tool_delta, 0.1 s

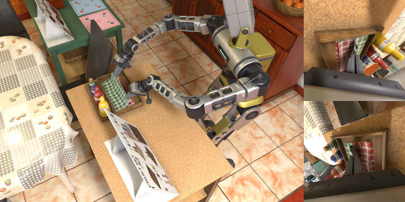R -215 1109 1095, -50 78 -37, 71 62 35, 2. L -130 1108 925, -68 72 12, -71 -61 -36, 3. Base. Camera 1181, 0 78 63, 100 0 0

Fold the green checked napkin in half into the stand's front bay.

R501524505496501500502 L502475504503500499503 B500500500
